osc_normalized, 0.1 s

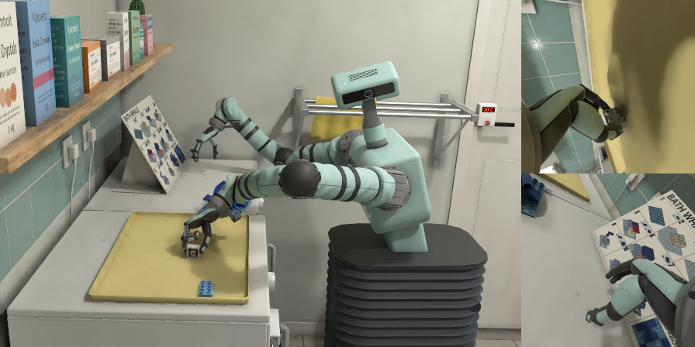R 640 -414 926, -1 0 -100, 86 51 -1, 64, tips 13 1 104, 18 78 105, 3 78 105. L 620 283 875, 6 70 -71, -100 8 0, 15, tips 13 -20 104, 13 -59 105, 6 -37 56. Base. Camera 497 1695 1527, -3 -95 -30, -100 2 4

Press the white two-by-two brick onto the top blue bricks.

[0.000, 0.000, 0.000, 0.000, 0.000, 0.000, -0.60, 0.000, 0.000, 0.000, 0.000, 0.000, 0.000, 0.000, 0.000, 0.000, 0.000, 0.000, 0.025, 0.000, 0.000, 0.000, 0.99, 0.000, 0.000, 0.000, 0.000, 0.000, 0.000, 0.000, 0.000, 0.000, 0.000, 0.000, 0.000]
